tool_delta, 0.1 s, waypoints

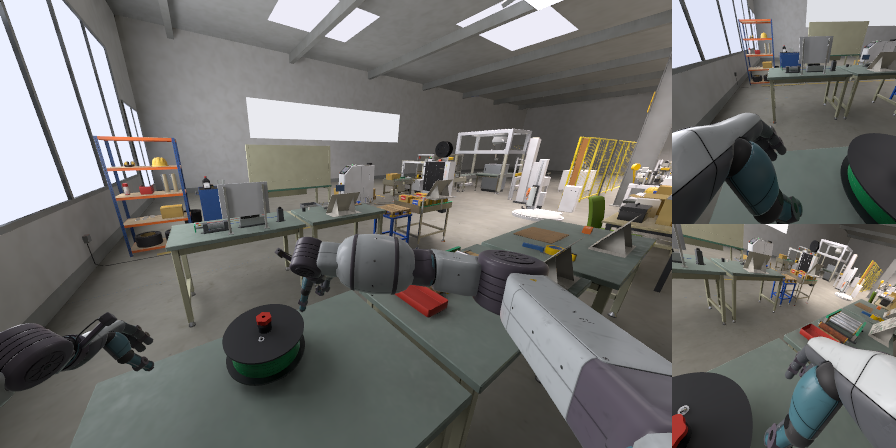R -77 473 651, -23 97 8, 53 5 84, 56, tips 21 5 153, 22 110 155, 9 54 93. L -515 514 470, 36 87 33, 67 0 -74, 75, tips 22 -11 153, 29 -106 154, 6 -106 155. Base. Camera 740, 0 30 95, 100 0 0

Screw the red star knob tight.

R479514489502504492501t499500500i500500500m500500500 L500500500500500500501t500500500i500500500m500500500 B500500500
